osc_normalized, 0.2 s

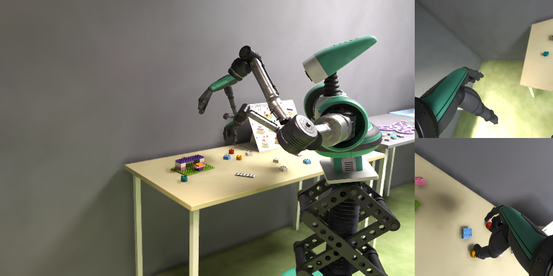R 516 -506 848, 1 0 -100, 62 -79 1, 44, tips 15 6 120, 14 88 121, 7 43 74, -9 40 66, -21 39 60. L 488 263 1164, 0 0 -100, -100 0 0, 96, tips 15 12 123, 21 -106 124, 4 -106 125, -13 -107 122, -28 -104 102. Base. Camera 315 1685 1428, 14 -96 -25, -99 -15 2

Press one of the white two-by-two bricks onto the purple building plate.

[0.000, 0.000, 0.000, 0.000, 0.000, 0.000, 0.09, 0.000, 0.000, 0.000, 0.000, 0.000, 0.000, 0.000, 0.000, 0.000, 0.000, 0.000, 0.000, 0.000, 0.000, 0.000, 0.000, 0.000, 0.000, 0.000, 0.000, 0.000, -1.00, 0.000, 0.000, 0.000, 0.000, 0.000, 0.000, 0.000, 0.000, 0.000, 0.000, 0.000, 0.000, 0.000, 0.000, 0.000, 0.137, 0.117, -0.178]
